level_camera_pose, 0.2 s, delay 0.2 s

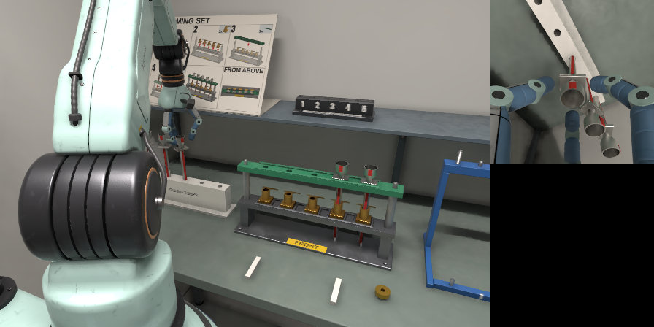R -199 333 908, -1 100 2, -99 -1 -11, 46, tips 0 -31 147, 27 15 147, -27 15 147. Base. Camera 558, -1 42 91, 100 3 0
R450583477499600502401499489046t500500500i500500500m500500500 B500500500

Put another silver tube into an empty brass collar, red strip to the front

R450583477499600502401499489022t500513500i489494500m511494500
